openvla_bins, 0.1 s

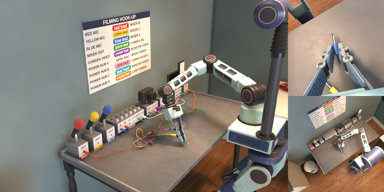R 214 235 1634, 33 94 -4, -79 26 -56, 12. Base. Camera 899, -3 -92 -39

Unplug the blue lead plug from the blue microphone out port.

129 131 129 128 128 128 0 128 128 128
